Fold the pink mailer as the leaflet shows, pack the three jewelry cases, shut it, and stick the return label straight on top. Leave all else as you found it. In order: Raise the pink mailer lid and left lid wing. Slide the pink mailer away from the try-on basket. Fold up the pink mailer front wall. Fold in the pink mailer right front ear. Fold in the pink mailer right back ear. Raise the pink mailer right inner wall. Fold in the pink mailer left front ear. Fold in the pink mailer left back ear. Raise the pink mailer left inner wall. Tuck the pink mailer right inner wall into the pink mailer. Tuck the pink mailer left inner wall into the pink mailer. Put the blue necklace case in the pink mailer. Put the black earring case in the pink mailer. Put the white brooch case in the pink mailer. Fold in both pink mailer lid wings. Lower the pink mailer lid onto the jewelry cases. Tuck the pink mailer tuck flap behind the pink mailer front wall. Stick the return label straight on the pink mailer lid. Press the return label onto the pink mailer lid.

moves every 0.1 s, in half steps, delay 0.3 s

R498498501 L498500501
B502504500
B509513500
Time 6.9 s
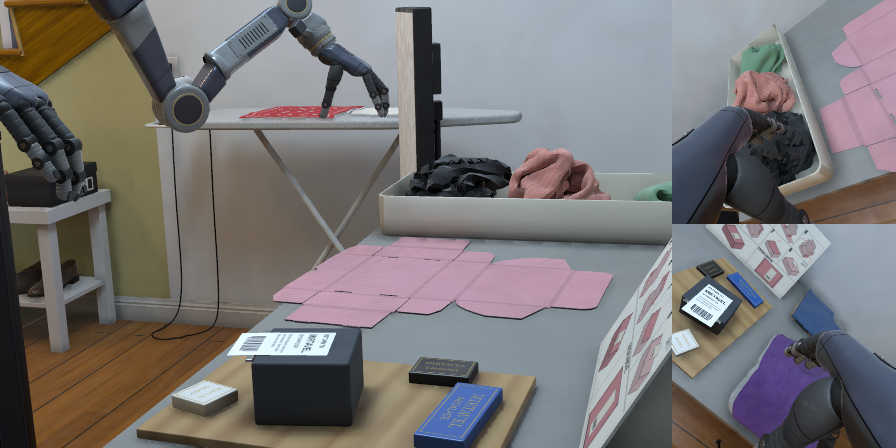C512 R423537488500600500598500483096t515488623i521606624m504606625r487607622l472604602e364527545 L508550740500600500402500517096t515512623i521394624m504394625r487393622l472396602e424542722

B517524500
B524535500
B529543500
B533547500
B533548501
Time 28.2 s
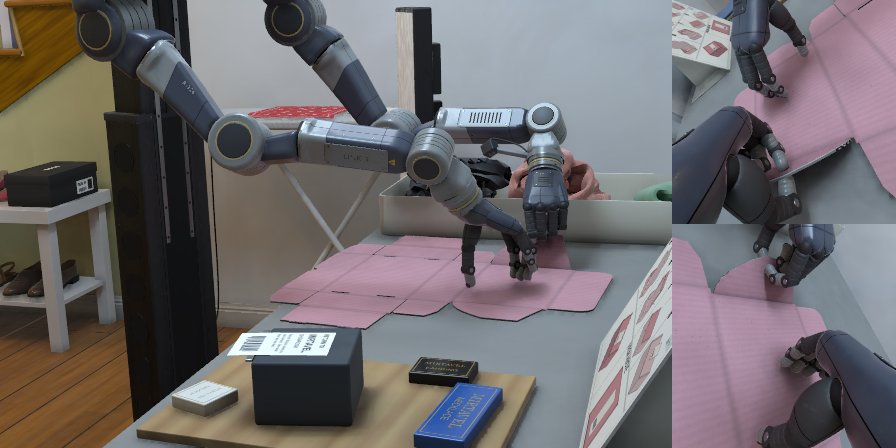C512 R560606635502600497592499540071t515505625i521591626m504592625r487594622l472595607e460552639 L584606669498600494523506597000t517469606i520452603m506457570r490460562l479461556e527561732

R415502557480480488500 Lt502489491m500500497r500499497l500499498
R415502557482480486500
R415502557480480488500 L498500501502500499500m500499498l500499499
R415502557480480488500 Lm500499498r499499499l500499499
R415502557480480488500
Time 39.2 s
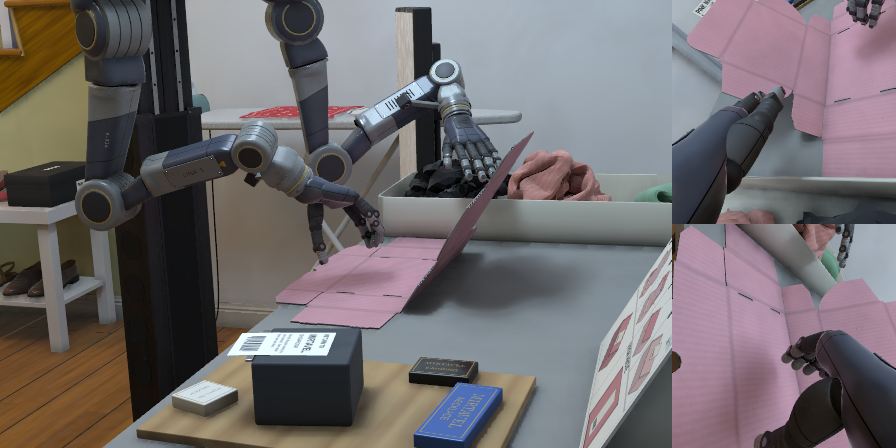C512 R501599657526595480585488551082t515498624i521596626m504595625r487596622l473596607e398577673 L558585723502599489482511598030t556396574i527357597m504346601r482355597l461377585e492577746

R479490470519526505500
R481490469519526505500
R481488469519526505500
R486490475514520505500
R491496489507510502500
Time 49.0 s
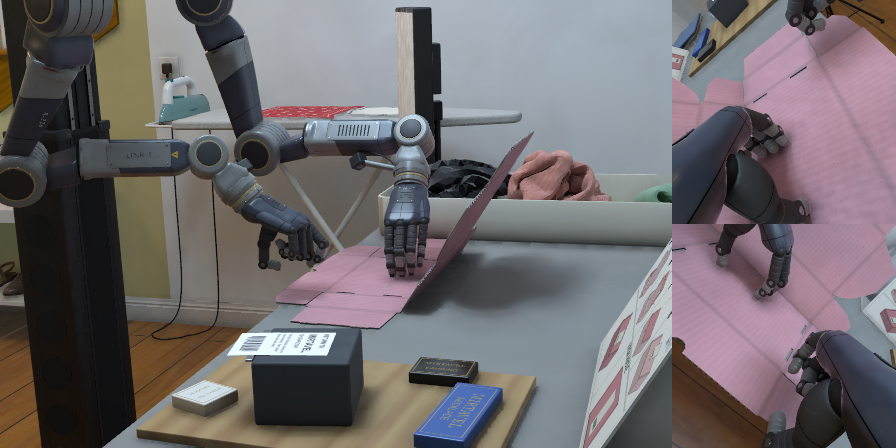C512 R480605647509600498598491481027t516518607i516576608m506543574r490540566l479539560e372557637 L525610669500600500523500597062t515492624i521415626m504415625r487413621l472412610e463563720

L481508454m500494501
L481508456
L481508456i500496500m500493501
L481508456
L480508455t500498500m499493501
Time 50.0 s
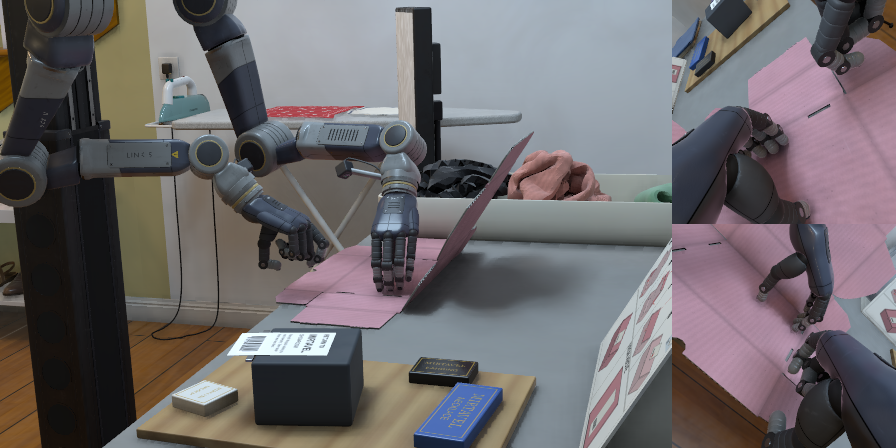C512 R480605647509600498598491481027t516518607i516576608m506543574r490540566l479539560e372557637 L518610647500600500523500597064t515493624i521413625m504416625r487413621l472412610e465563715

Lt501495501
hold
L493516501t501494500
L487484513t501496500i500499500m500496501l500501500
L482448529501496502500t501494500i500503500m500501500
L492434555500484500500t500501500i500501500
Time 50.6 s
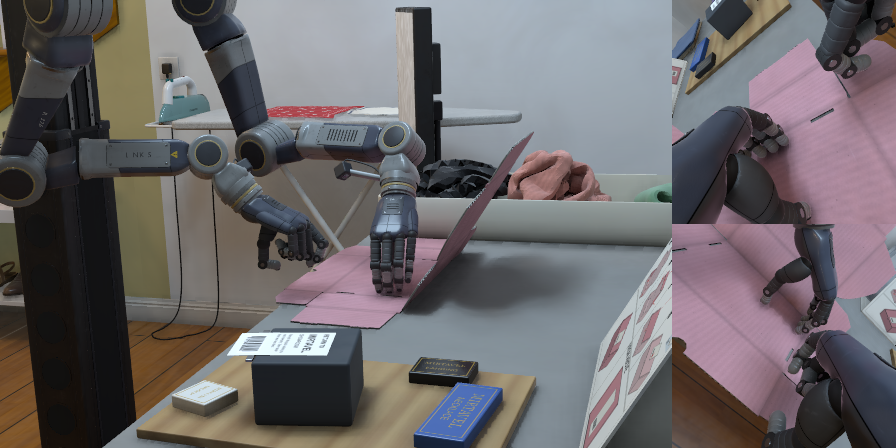C512 R479605647509600498598491481027t516518607i516576608m506543574r490540566l479539560e372557637 L518610647501600500522500597065t515494625i521414625m504414625r487413621l472412609e465563715

L500448578500474500500l500500499
L508464591500468500500l501500500
L512476593501466502500l499495498
L513482594501464502500
L514484593501464502500
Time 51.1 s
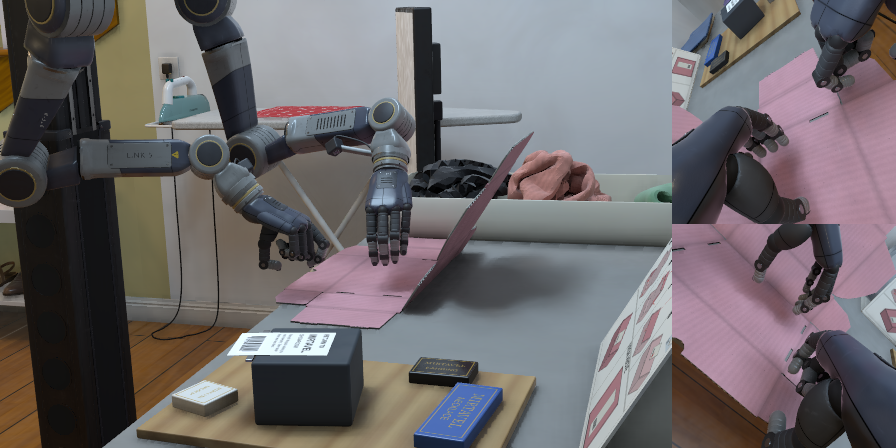C512 R480605646509600499598491481027t516518607i516576608m506543574r490540566l479539560e372557637 L516599657500600500512500599061t515490624i521415625m504414625r487413621l473417611e457565718

L515484587503464500500l500500499
L517486580502464499500
L521488570500464500500l500500499
L526490556500466500500l499494498
R498504501 L529494546503466500500l498493498
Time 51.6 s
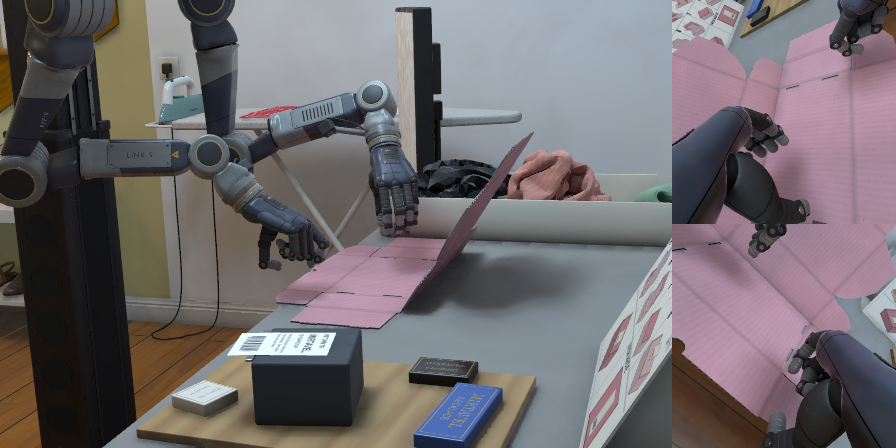C512 R480605647509600498598491481027t516518607i516576608m506543574r490540566l479539560e372557637 L520594682500600500479500598062t515491624i521415625m504414625r487413621l473416611e447567719

R498510504 L532496541503464500500
R498512504 L532494538500464500500
R498510504 L533496535499466498500
R497510505 L537498532502466499500
R498510507 L543498529502464499500l500500499
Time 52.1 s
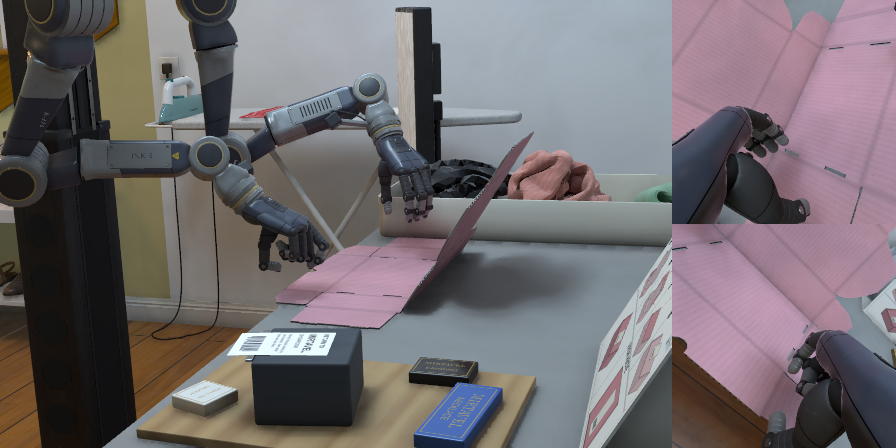C512 R480606647509600498598491481027t516518607i516576608m506543574r490540566l479539560e372557638 L528592698500600500448500585062t515491624i521415625m504414625r487413621l473416611e446567718

R498512507 L556500522500466500500
R498512504 L568504513500468500500l499495498
R498512504 L580510496502476499500e552490518
R498510504 L587516478500484497500
R497510505 L589520471500488497500
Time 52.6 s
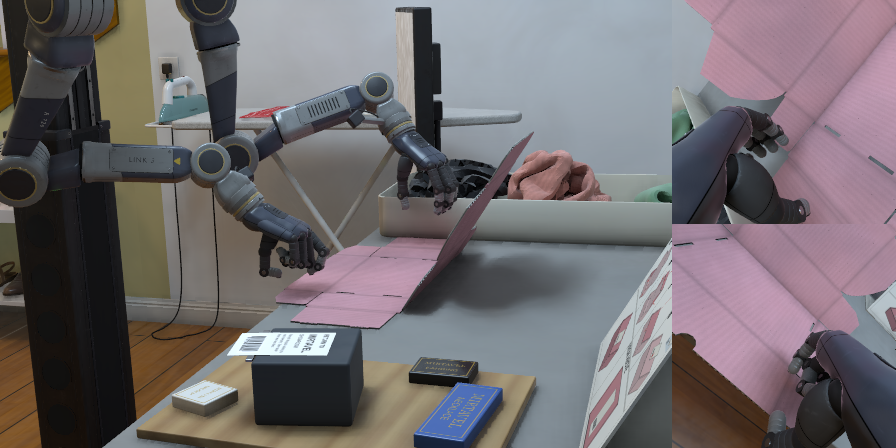C512 R480610649509600498598491481027t516518607i516576608m506543574r490540566l479539560e372557638 L542592707499600500421500561062t515491624i521415625m504414625r487413621l474419611e453566720

R497512505 L584526467502492499500l500500499
R500512503 L560548473502494499500
R506512498 L533566477500496497500l500500499
R506508495 L509556483l499494498
R505502496 L496532485
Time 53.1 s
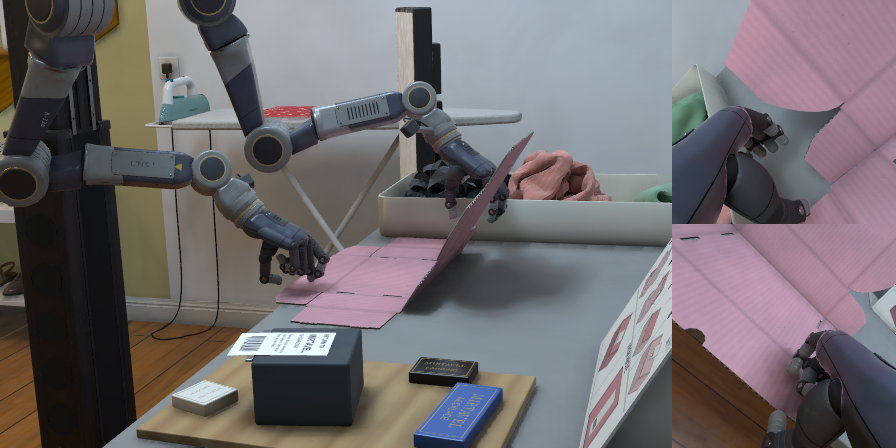C512 R479613650509600498598491481027t516518607i516576608m506543574r490540566l479539560e373557638 L564597702499600500414499550062t515491624i521415625m504414625r487413621l473416611e468562722

L493514491
R499500498
R499500498
hold
hold
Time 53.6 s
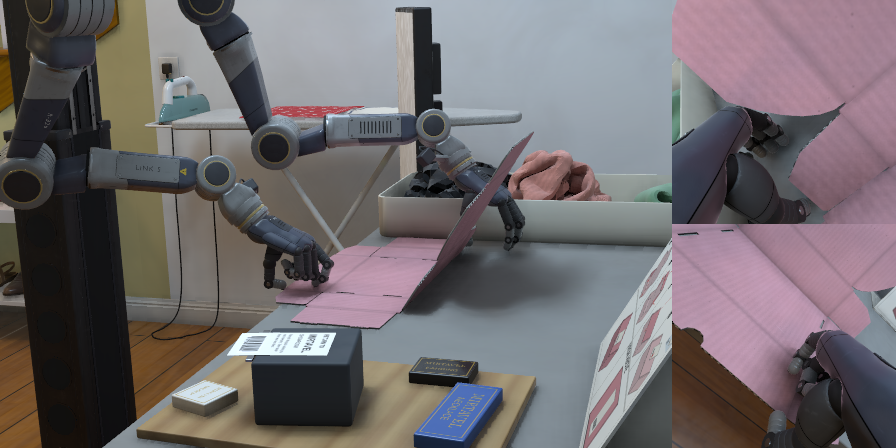C512 R481614650509600498598491481027t516518607i516576608m506543574r490540566l479539560e374558637 L568609698500600500413500549062t515491624i521415625m504414625r487413621l474416611e470561721

hold
hold
L498498501
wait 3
L497498492
L493498485
R499500496 L490498475
L488498466
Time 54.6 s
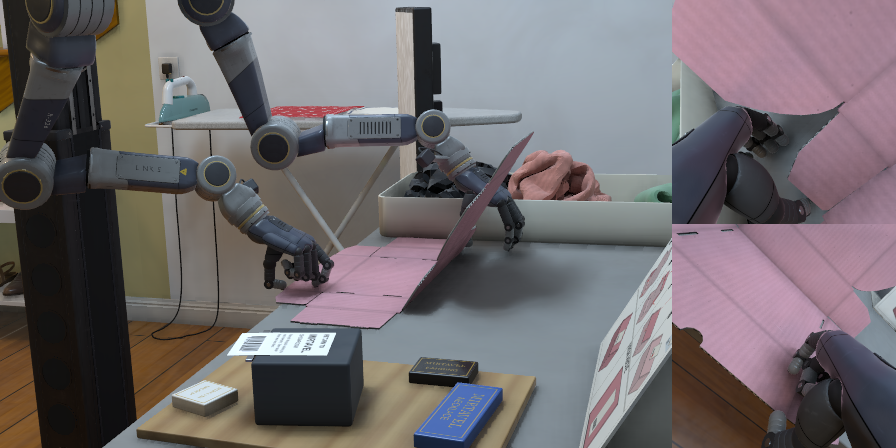C512 R481615649509600498598491481027t516518607i516576608m506543574r490540566l479539560e374558637 L568609698500600500413500549062t515491624i521415625m504414625r487413621l474416611e470561721

R501498494 L488500461
R499498493 L486500463t501501500
R499498493 L487498464
R501500494 L489498463
R501500494 L489498463
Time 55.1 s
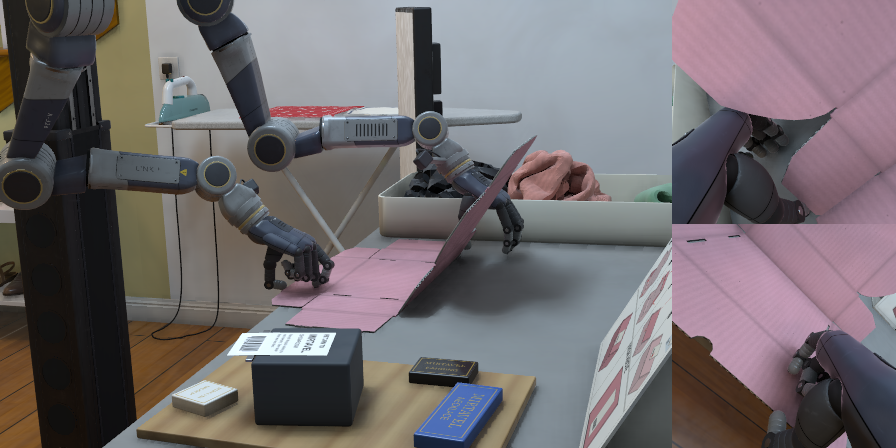C512 R482615649509600499598491481027t516518607i516576608m506543574r490540566l479539560e375558637 L566609691500600500413500549062t514491624i521415625m504414625r487413621l474416611e468562720

R499500493 L487498464
R499498493 L487498464
R499498493 L489498463
R501498494 L489498463t502500500
R501500494 L488498466
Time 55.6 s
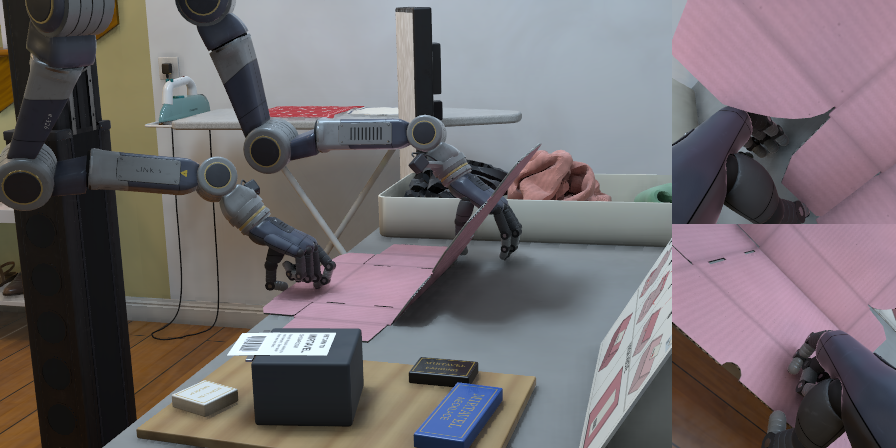C512 R482615647509600499598491481027t516518607i516576608m506543574r490540566l479539560e375558637 L563609681500600501413500549062t514492624i521415625m504414625r487413621l474416611e467562717

L491500479
L497500492
hold
hold
L495492504
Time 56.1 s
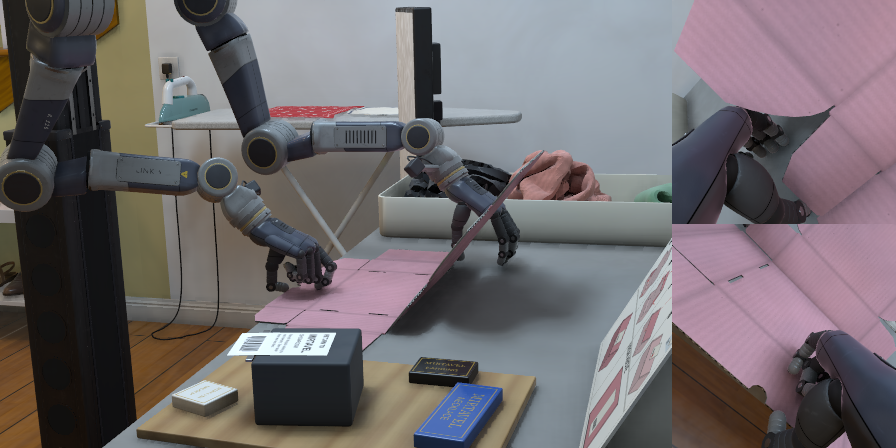C512 R482615646509600498598491481027t516518607i516576608m506543574r490540566l479539560e375558636 L561609672500600501413500549062t515492624i521415625m504414625r487413621l474416611e467562716

L487468523
L474444541500502500500t500501500
R497498500 L451438538500508500500t499500500
L430446527500514500500
L417460517501522502500
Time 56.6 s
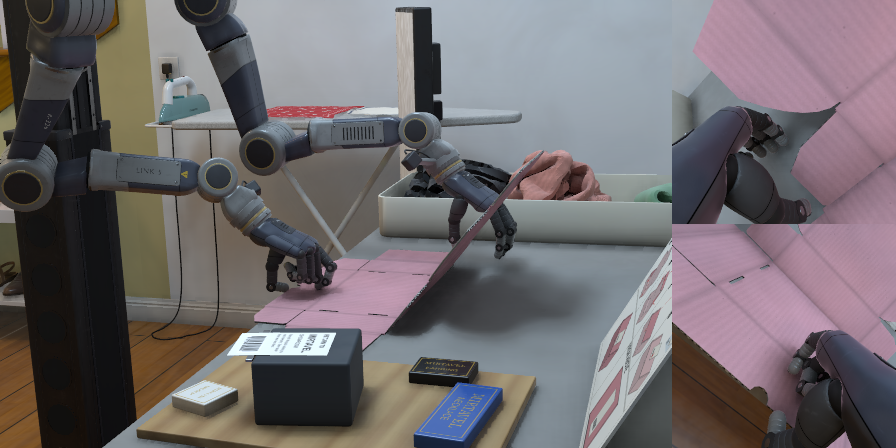C512 R483615646509600499598491481027t516518607i516576608m506543574r490540566l479539560e375558636 L559604676500600500413500549062t516492624i521415625m504414625r487413621l474416611e466563716

L411474509501530502500
L419486497500534503500
L432492487500536503500
L443496476500536500500
L451500470500534500500
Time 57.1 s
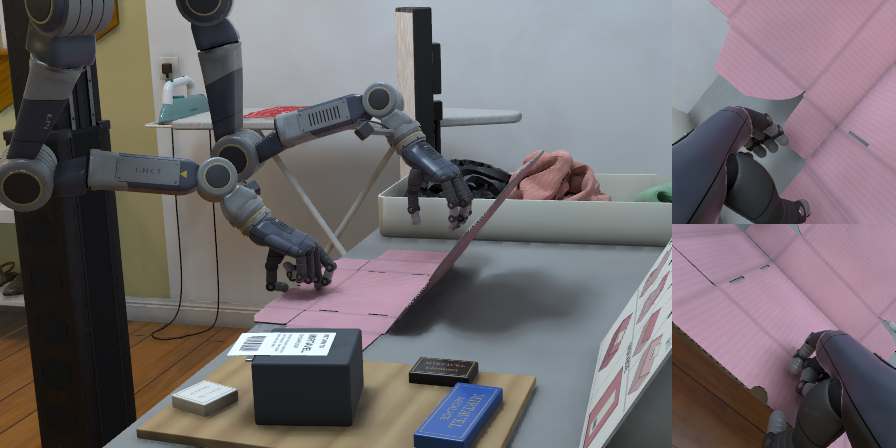C512 R482614646509600498598491481027t516518607i516576608m506543574r490540566l479539560e375558636 L538593681501600500426500567062t515492624i521415625m504414625r487413621l474416611e449566718

L458500466501534502500
L462500464501536502500
L464502464498536501500
L466502463498534501500
L468504462500534500500
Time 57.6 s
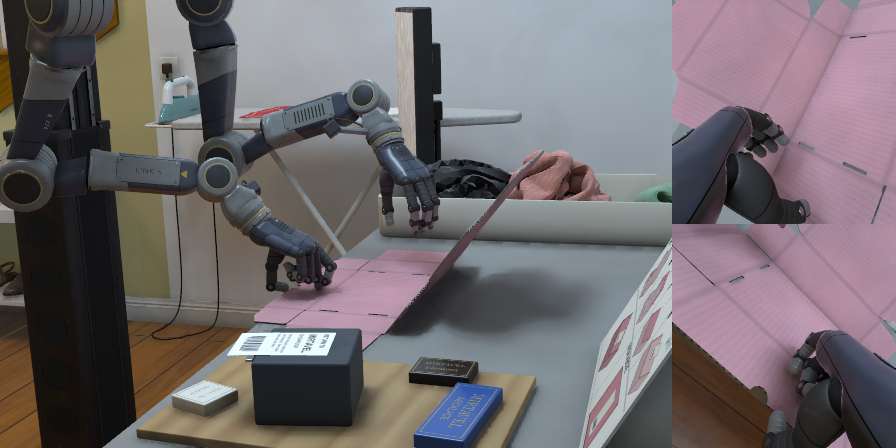C512 R482615645509600498598491481027t516518607i516576608m506543574r490540566l479539560e375558636 L525593673500600501452500588062t515492624i521415625m504414625r487413621l474416611e446567718

L473504463500534500500
L479506463500534500500
L483508462500534500500
L490510462500534500500
L496514462498534501500
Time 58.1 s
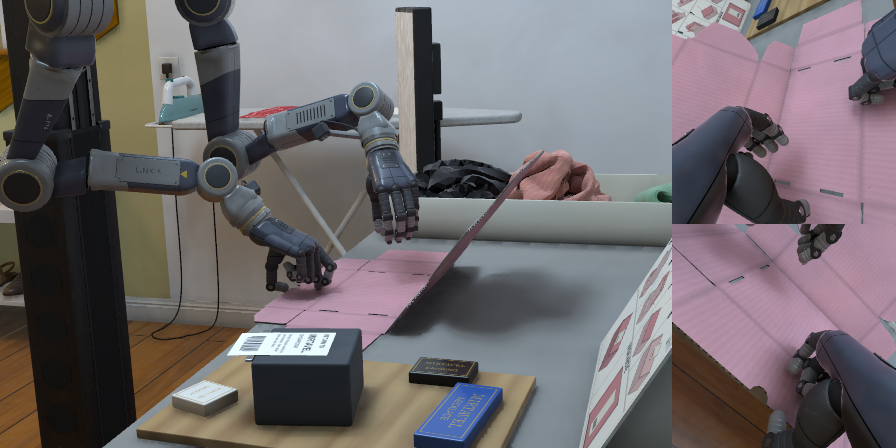C512 R482614646509600498598491481027t516518607i516576608m506543574r490540566l479539560e375558636 L518594664500600500479500598062t515492624i521415625m504414625r487413621l474416611e449566718

L500518462498534501500
L502522460500532500500
L504540456500526500500
L504558456499518498500
L502550473499510498500
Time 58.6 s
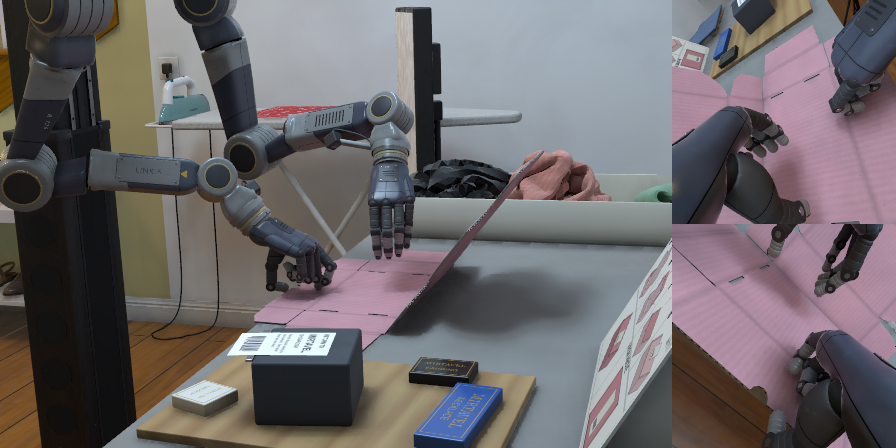C512 R482615646509600498598491481027t516518607i516576608m506543574r490540566l479539560e375558636 L517598653500600500512500599062t515492624i521415625m504414625r487413621l474416611e459565717

L500534490
L500526500
L497524502
R502500499500502500500 L497520502
R506500498
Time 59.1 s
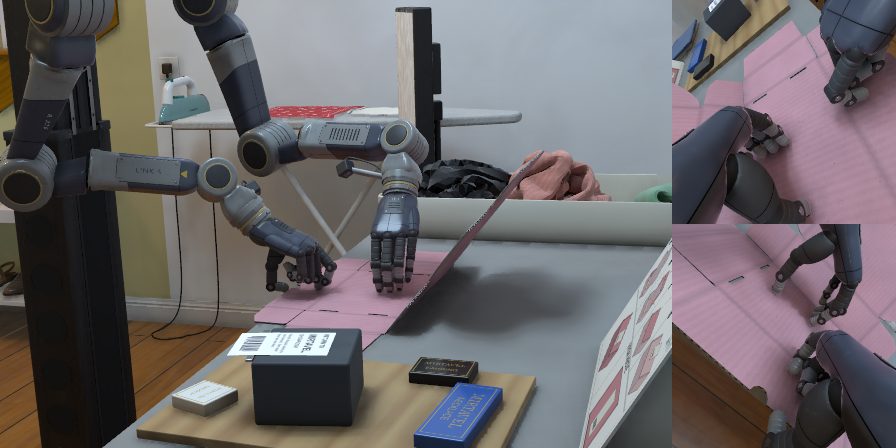C512 R482614646509600498598491481027t516518607i516576608m506543574r490540566l479539560e375558636 L518610646500600500524500597062t515492624i521415625m504415625r487413621l474416611e466563714

R507500499 Lm500499501
R504500499
hold
hold
R506500498
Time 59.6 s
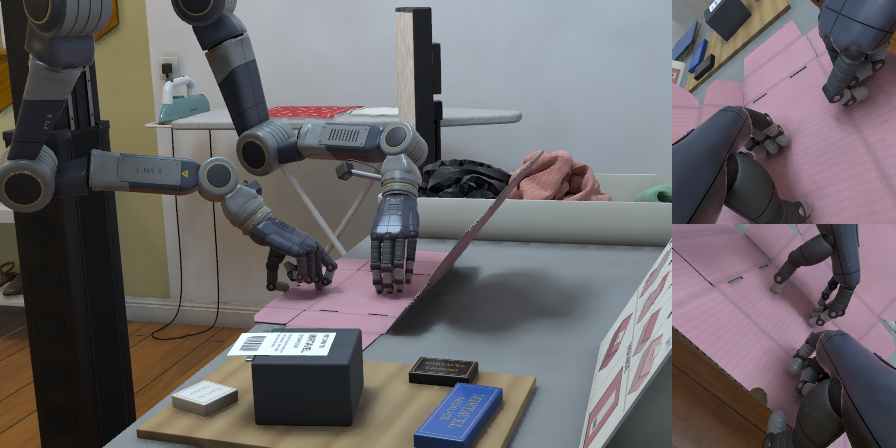C512 R483614646509600498598491480028t516517607i516576608m506543574r490540566l479539560e376559636 L518610645501600499524500597062t515493624i521415625m504415625r487413621l474416611e466562714

R508500497t499501499
Li500498500m501498501
Lt499499501i500498501
Rt499502499 Lt499498501
Rt499503499
L497522502t499501500i499496500m500496501r500498500l499495499
R508500497t499503498 Lt499502500i499495500m500496501
R509498495 Lm500495501r500499500l499495499
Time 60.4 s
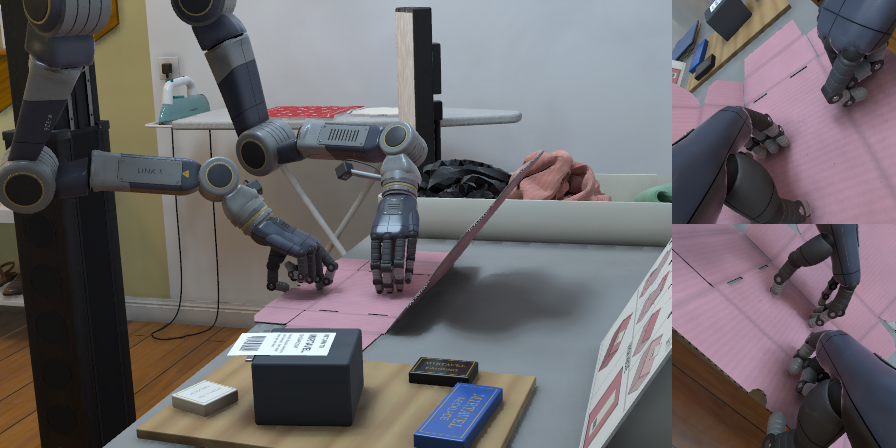C512 R483614645509600498598491480028t516516607i516576608m506543574r490540566l479539560e376559636 L518610646501600499524500597062t515492625i521415626m504414625r487413621l474416611e466562714

R509496495 Lt499503500
R509492495t500503498 Li500496499
R509488495 Lm500495500
R508482497 Lt499504499m500494500
R510478497t499504498 Li500501500
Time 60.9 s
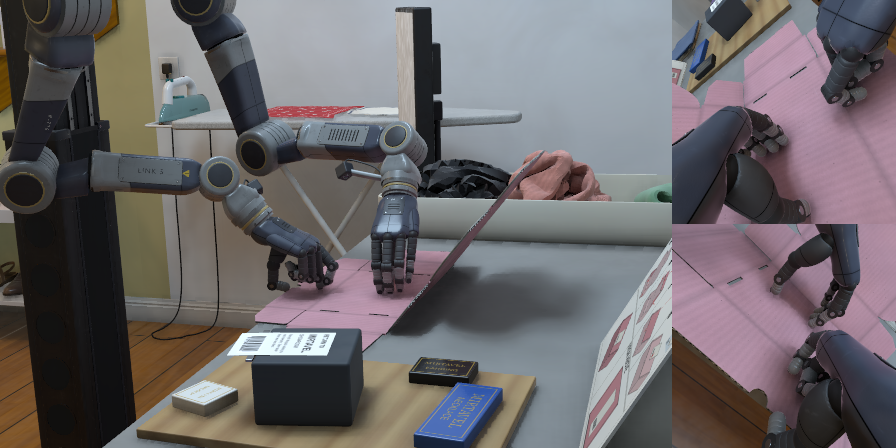C512 R483614645508600498598491480028t516517607i516576608m506543574r490540566l479539560e377559636 L518610646501600499523501597064t515492625i521412626m504414625r487412621l472410609e466563714

R512474496 Li500503500m500493501
R515470493t499504497 Lt499504500
R512472496t500499500 Li501504501
R513472495t500497501 Lm499493502
R516472495
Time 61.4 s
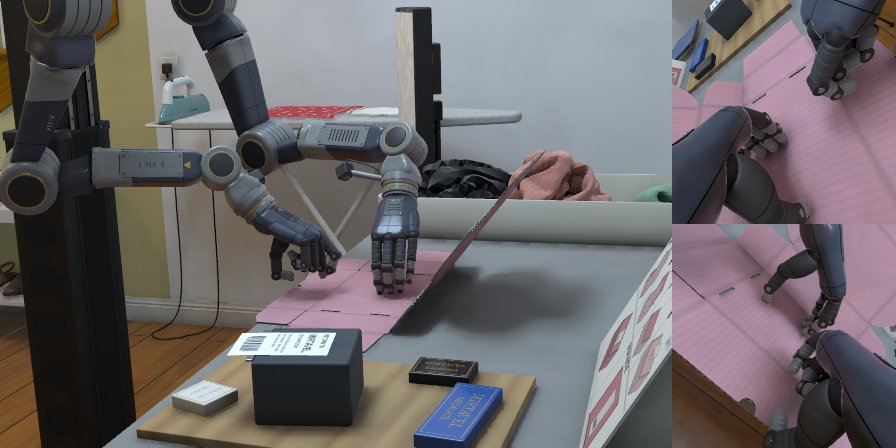C512 R485609645509600498598491480024t516520605i516576608m506543574r490540566l479539560e377560635 L518610645501600499523500597066t515493624i521410625m504414625r487412621l472410609e466563714

R521474491 Li501504500
R523476490 Lt499504501
R521482491 Li500504500m500493501
R513486495
R484484500499500493500 Lt500505500
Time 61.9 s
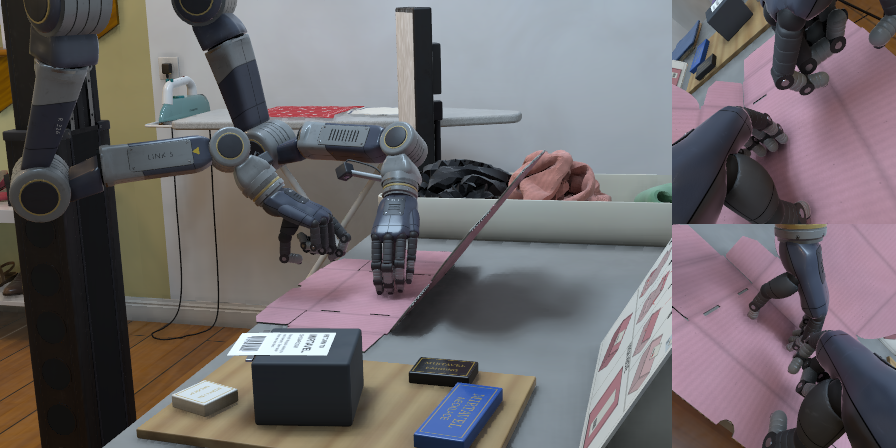C512 R489601643509600498598491480027t516518606i516576608m506543574r490540566l479539560e383562631 L518610645501600499523501597066t515493624i521412626m504413625r487412621l472410609e466563714

R453484501498500484500
R434500493495502481500 Lt500501500m500499501
R434516483495502481500 Lt500496500i499503500m500502500
R459516486497500487500 Lt500493500i499504500m500503500
R488508494 Lt501494500
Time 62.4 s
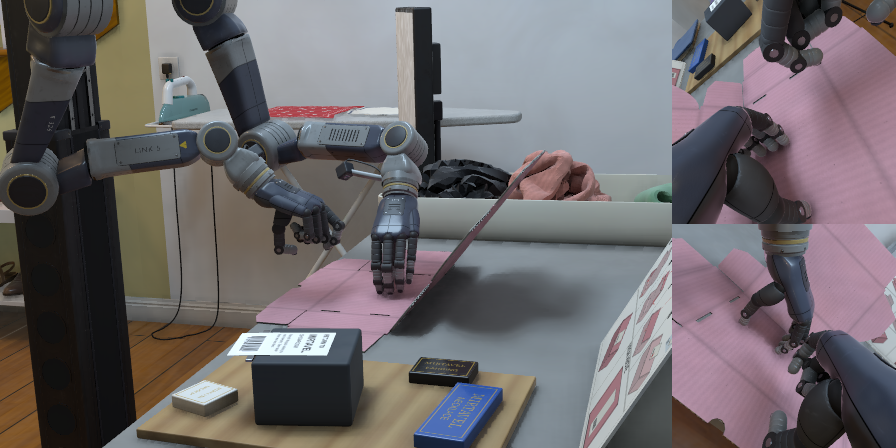C512 R485597642516599497597483480027t516518606i516576608m506543574r490540566l479539560e377560635 L518610645501600500524500597065t515493625i522414626m504412625r487412621l472410609e466562714

Li500503500
Lt501496500i500502500m500502500
Lt501497500i500501500
Lt501498500m500501500
Lt500499500i500501500
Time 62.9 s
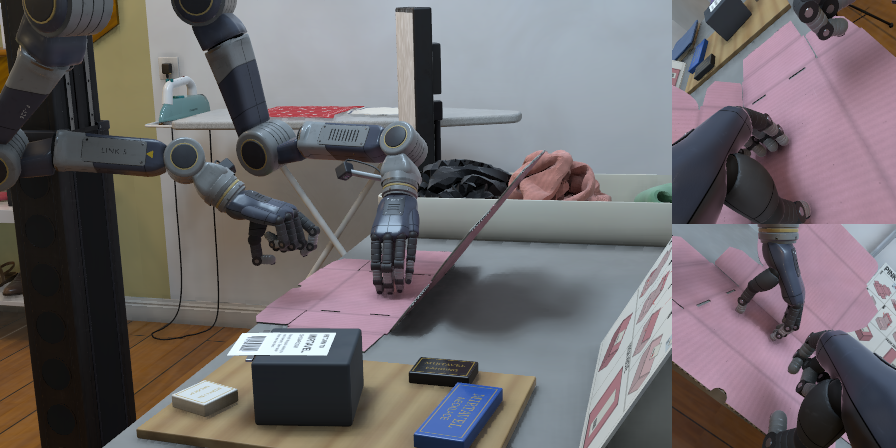C512 R478600639524597496595476480027t516518606i516576608m506543574r490540566l479539560e363550640 L518610645501600500524500597065t515493625i521414625m504412625r487412621l472410609e466562714

Li500500501
Lt501500500
Li500499500
hold
Lt500501500
R506514508499500506500 Lm500499500
R514536522502498516500
R518554526504498522500
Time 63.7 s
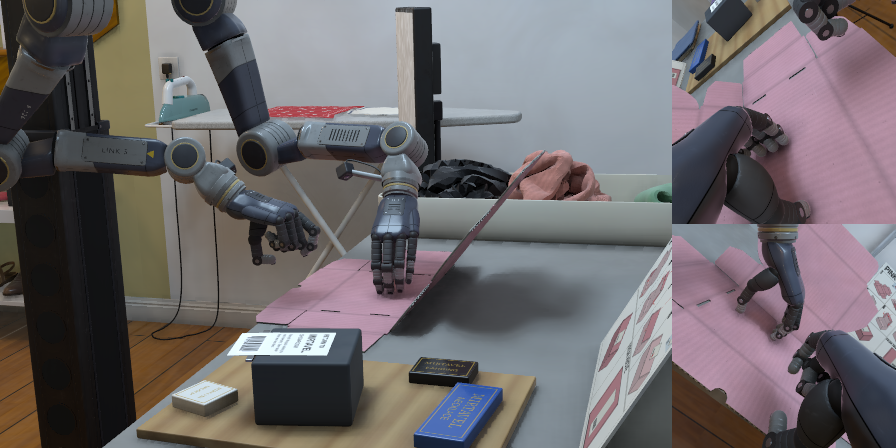C512 R478600639524597496595476480027t516518606i516576608m506543574r490540566l479539560e364551640 L518610645501600499524500597065t515493624i521413625m504413625r487412621l472410609e466562714

R514564522505498519500
R508556514503500513500
R503532508
R504512502
R508504497
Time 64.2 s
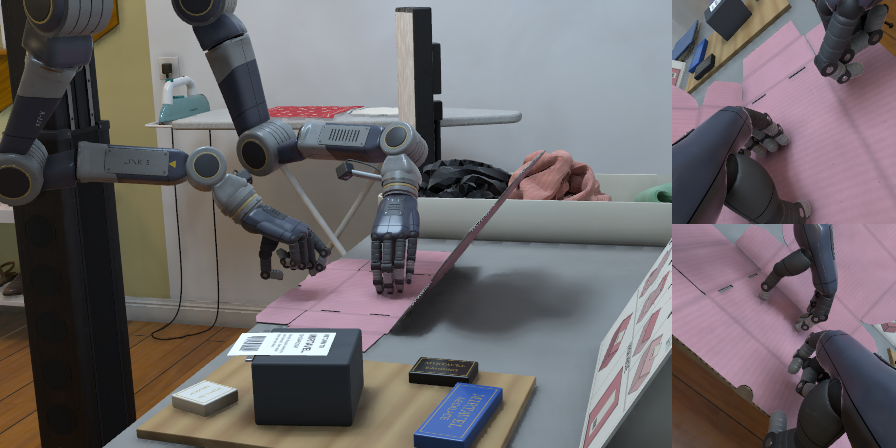C512 R481610644511599498598489481027t516518606i516576608m506543574r490540566l479539560e372557638 L518610645501600499524500597065t515493624i521413625m504413625r487412621l472410609e466562714

R512500496
R512500496
R509500495
hold
Rt500501500
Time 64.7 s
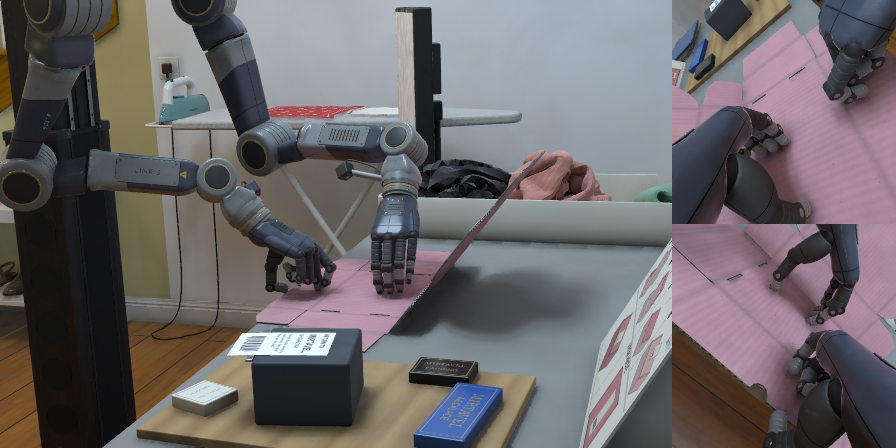C512 R483615645509600498598491481027t516518606i516576608m506543574r490540566l479539560e376559636 L518610645501600499524500597065t515493624i521413625m504413625r487412621l472410609e466562714

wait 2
R506500498
R508500497
R508500497t499502499
hold
Rt499503499
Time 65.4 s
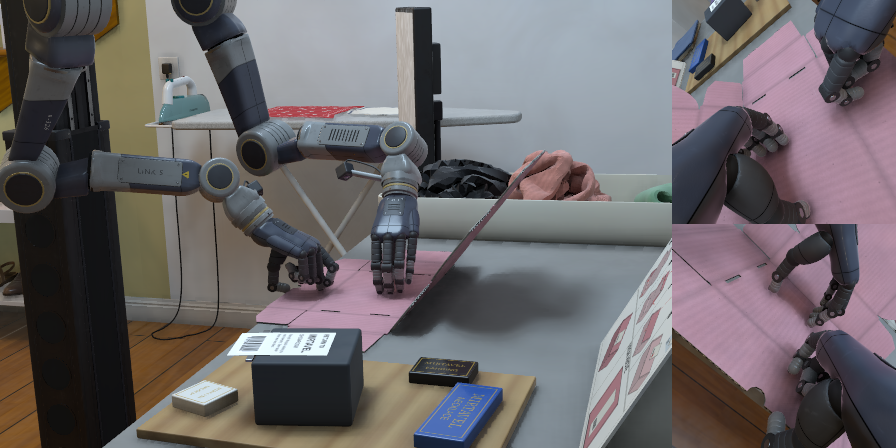C512 R483615644508600498598492481028t517516607i516576608m506543574r490540566l479539560e377559636 L518610645501600499524500597065t514493624i521413625m504413625r487412621l472410609e466562714

hold
Rt499503498
R509500495t499504498 Li500499500
Lt501502500i500498500m500498500r500499500l500499500
R510496497 Ll500498499
R508492497 Lt501502501m500498501
R509486495 Lt501503501i501497501r500499500
R509482495 Lm500498501
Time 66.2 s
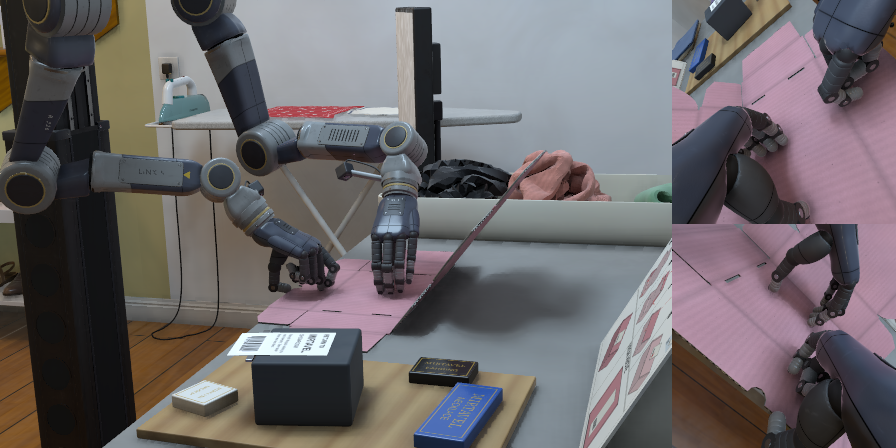C512 R484615644508600498598492481028t516517607i516576608m506543574r490540566l479539560e377559636 L518610645501600499523500597065t514493624i520413625m504413625r487412621l472410609e466562714

R510478497t499504498 Lt502504500i501497500
R512474496 Li501496500m501497501
R515470493 Lt502505500
R519466492e515506496 Lt502505500i501496500
R523466490t500504497 Lt502506500
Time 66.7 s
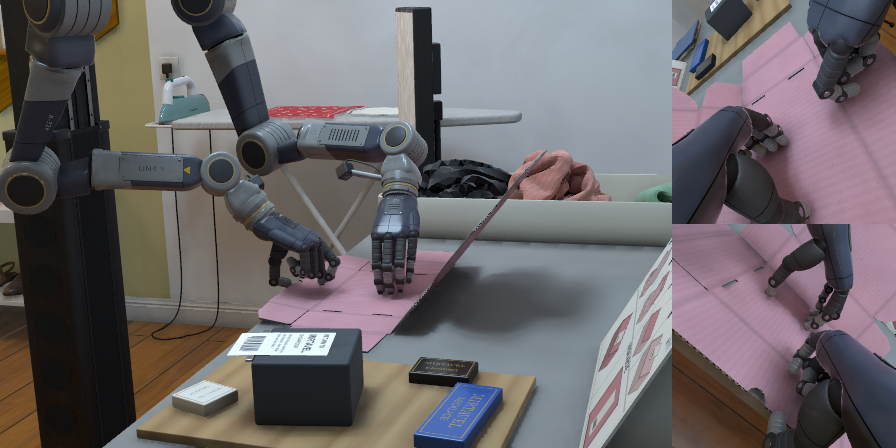C512 R484611644508600498598492481027t516517607i516576608m506543574r490540566l479539560e378560635 L518610645501600499523500597066t514493625i521413626m504412625r487410621l473412609e466562714

R525466490 Li500497499
R529470488 Lt502506499i500499499m500496500
R531472488t499503497 Li499502500
R530480489 Lt503507500m500495501
R519486492t499501498
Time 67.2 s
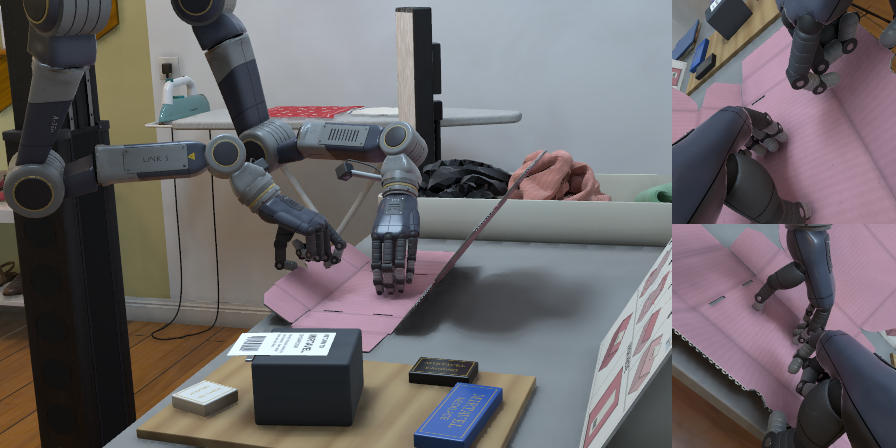C512 R488603643508600498598492481026t516518606i516576608m506543574r490540566l479539560e382562633 L519610645502600499523500597069t514494625i522408625m504412625r487410621l473412609e466562714

R487486500498500491500 Li500503500
R454482506498502484500t499499499 Lm500495501
R433496499497502480500t500498500 Lt503507499m500494501
R432516487494500479500t500497501
R457516488496500488500 Lm500494501
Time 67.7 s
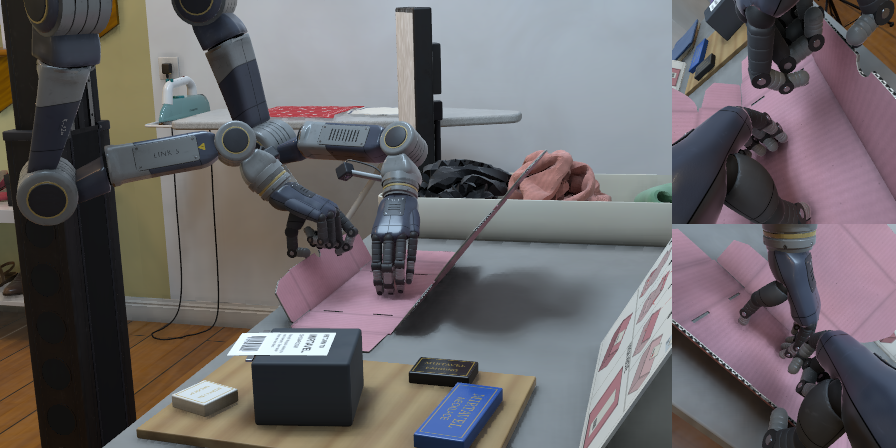C512 R491599641511599498597489481024t516520605i516576608m506543574r490540566l479539560e383562632 L519610645501600500524500597069t515495625i521410625m504412625r487410621l473412609e466562714

R485506494499500496500t500498501 Li500502501m500494502
Lt502503500
Lt501502500
R502504499
R496520488499500498500 Lt501501500
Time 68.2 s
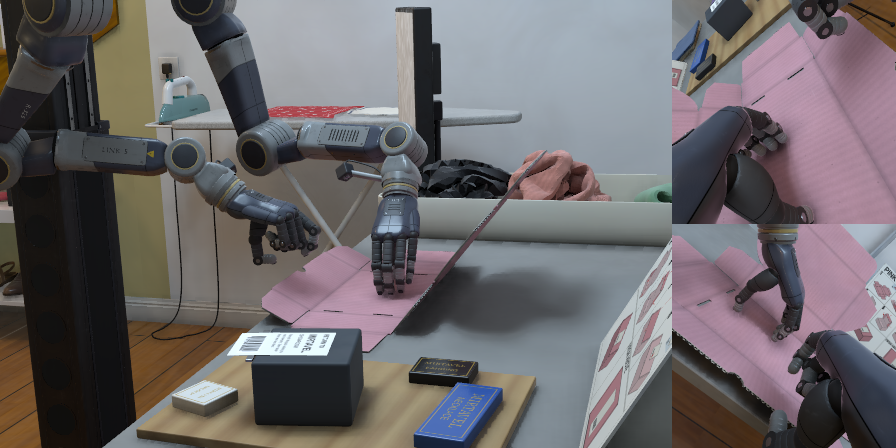C512 R478599639524597495595475481026t516518606i516576608m506543574r490540566l479539560e364550641 L519610645501600499523501597073t516498624i521411625m504411625r487410621l473411609e466562714

R491538476498498494500 Lt500501500m500494501
R491548472499498493500 Lt500500501
R495546471499498493500
R515534473498498494500 Lt500499500
R531520475 Lt499496500i500501500m500499500
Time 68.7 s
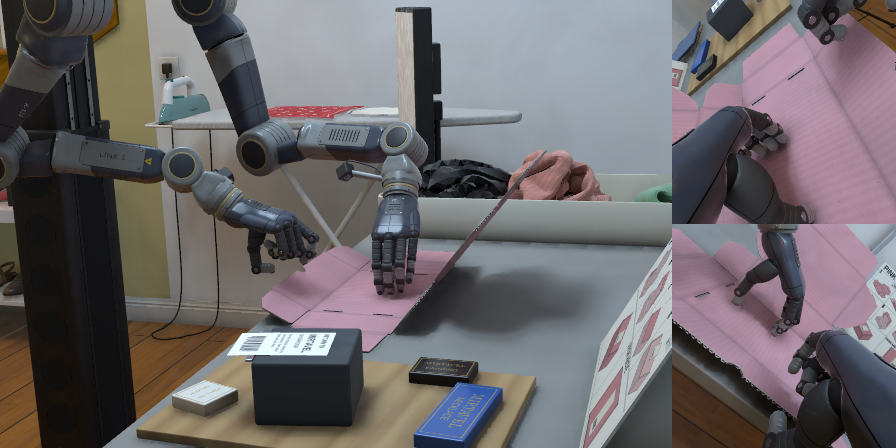C512 R477605636527596495594473482027t516518607i516576608m506543574r490540566l479539560e362549640 L519610645501600498523501597072t516498624i521410626m504411625r487410621l473411609e466562714

R535508480 Lt500490500i500503500m500502500
R529498488502500499500 Lt500484500i500506500m500504500
R524484491
R521472491500500500500 Lt500487500i500505500m500503500
R525464490500500503500 Lt500490500
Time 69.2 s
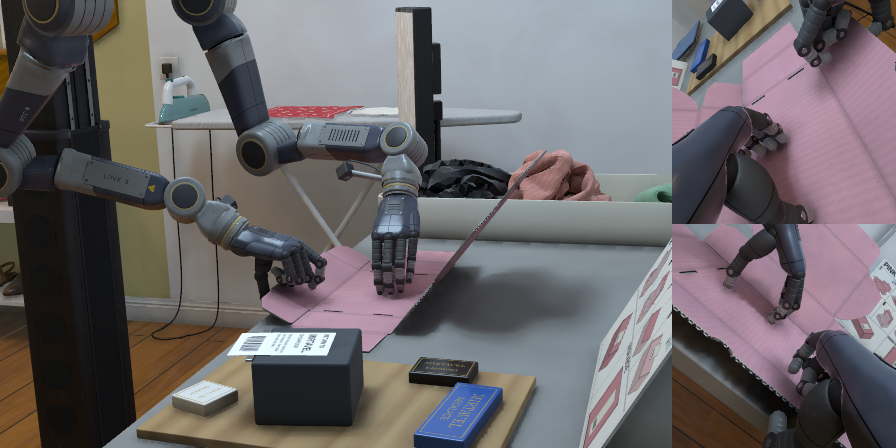C512 R483611630530595494594469483027t516517607i516576608m506543574r490540566l479539560e367554635 L519610645501600499523501597072t516498624i521410626m504411625r487410621l473411609e466562714

R531460488501500504500 Lt500493500i500504500m500502500
R540464486501500507500 Lt500495500i500503500m500501500
R548472483501500512500 Lt500496500
R554484481502500516500t500502498 Lt500497501i500502501
R556494481504500518500t500503498 Lt500498501m501500501
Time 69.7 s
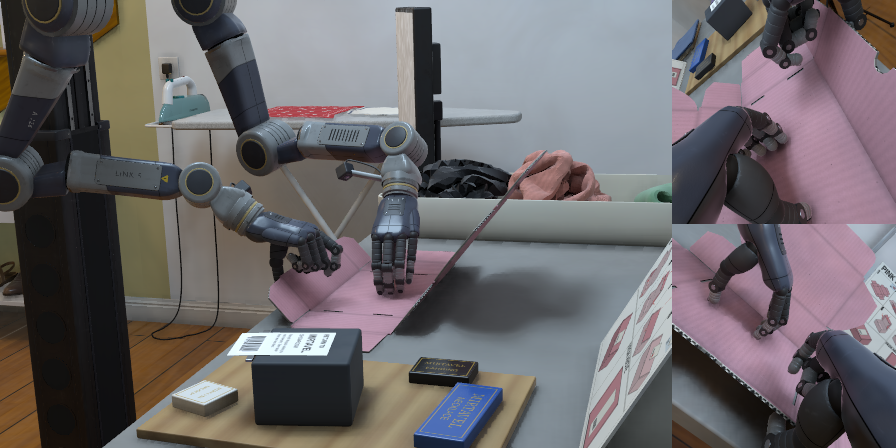C512 R489605628529596495594471483028t516516607i516576608m506543574r490540566l479539560e372558630 L518610645501600499523500597069t515495624i521411625m504411625r487410621l473411609e466562714

R556506481502500516500
R554518481503500513500t499504498 Lt500499500i501501500
R546526481502500509500 Lt500498500
R538530483502500506500t499503498 Lt500497500i501502500
R529530488
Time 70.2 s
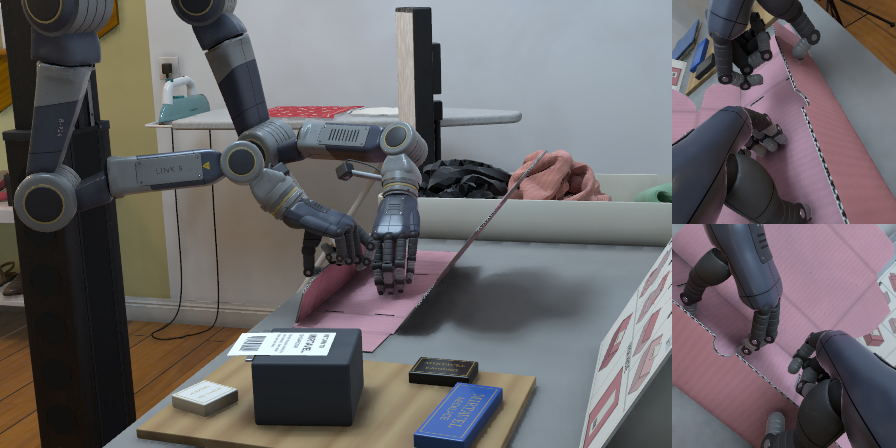C512 R501602623515599497597484482028t517516607i516576608m506543574r490540566l479539560e391565621 L519610645501600499523500597069t515495625i520411626m504412625r487410621l473411609e466562714

R520532490 Lt501498500i501501500
R506518495500500503500 Lt502499500
R494502499t499500500
R481488505500500503500t499499500
R467476510t499498500
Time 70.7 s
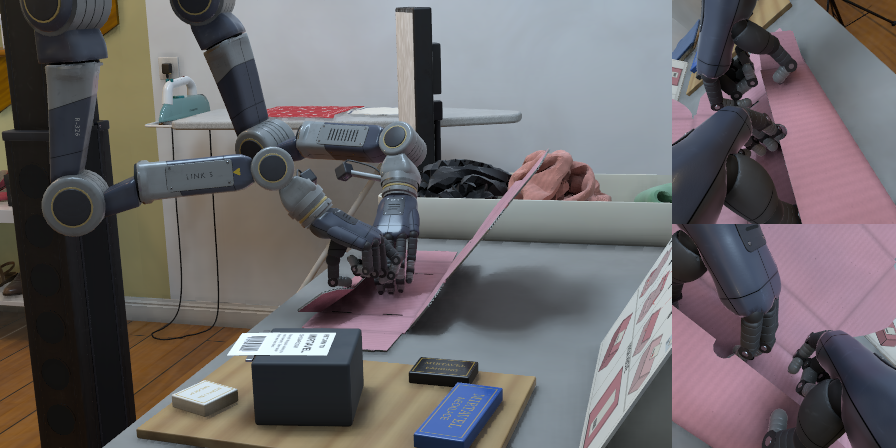C512 R509606621511599499598489482025t516519605i516576608m506543574r490540566l479539560e401566617 L518610645502600499523501597069t512495624i520411625m504412625r487410621l473410609e466562714

R455476515t500498501
R448482518
R448490518t500498500
R452490517
R463464514
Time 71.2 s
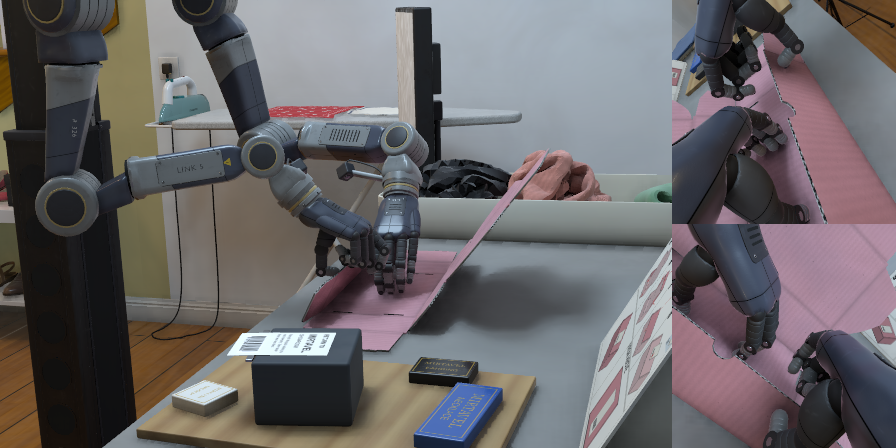C512 R501601623508600499598492482026t515518606i516576608m506543574r490540566l479539560e393566620 L519610645501600499523501597069t513496624i521411625m504412625r487410621l473410609e466562714

R473440511t501500500
R485454507
hold
hold
hold
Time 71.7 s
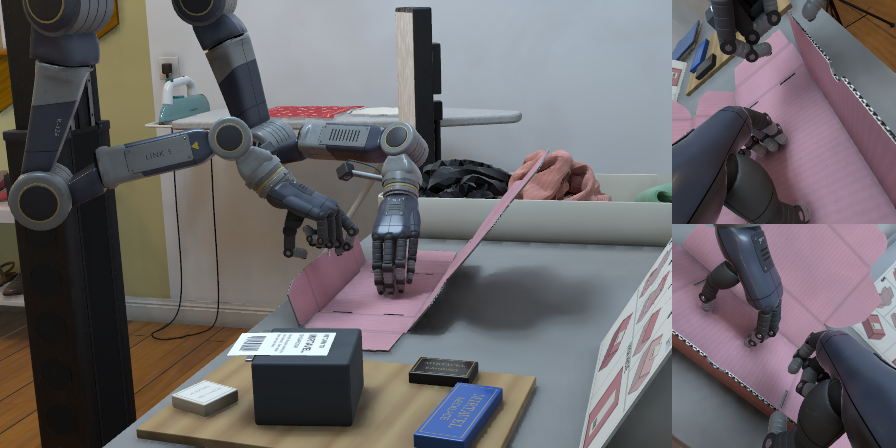C512 R491592627509600499598491482027t516517606i516576608m506543574r490540566l479539560e386564623 L519610645501600499524501597069t513496624i521411625m504412625r487410621l473410609e466562714

R485502484502486496500t499494507i499508509 L494524505t502499500
R468504466504472492500t499489514i499517518 L494526505
R464502457504468489500t497480516i499523515
R468502456504466489500t498477509i501516506
R471504457503466490500t503483502i501509499
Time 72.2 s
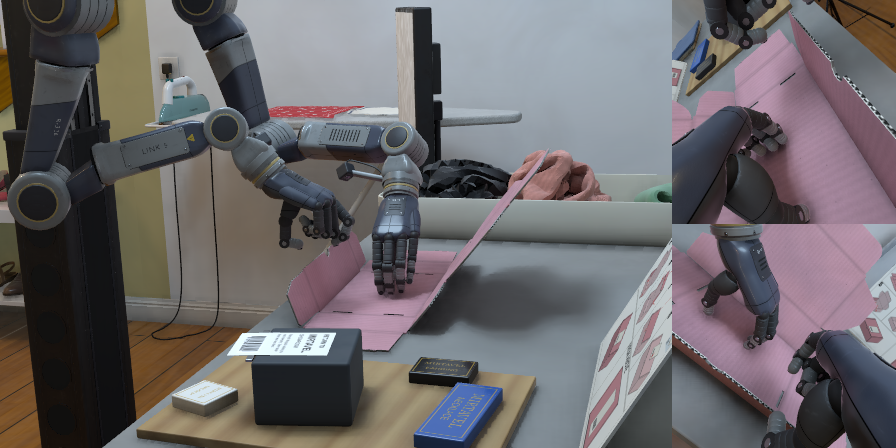C512 R490592626509600500599491486030t516516608i516578611m506543574r490540566l479539560e384563624 L519610645501600499524501597069t513496624i521411625m505412625r487410621l473410609e466562714

R472504458503466490500t501493499i500504498
R472504461505466491500t500497499i500503499
R474504460504466489500
R476502460504466489500
R478502462505466491500
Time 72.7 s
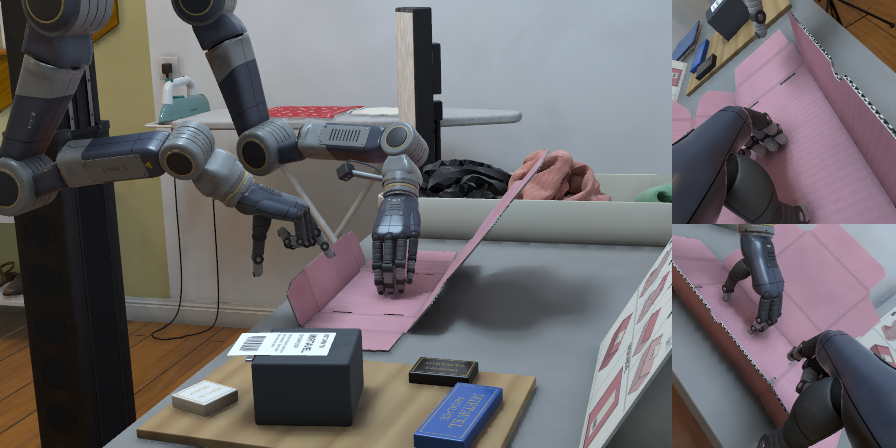C512 R481592615518598507597481517069t517489623i515603624m506543574r490540566l479539560e376560629 L519610645501600499524501597069t513496624i521411625m505412625r487410621l473410609e466562714

R478504462505466491500
R478504462503466490500
R480504462503468490500
R482504464504468492500
R482506464502466493500
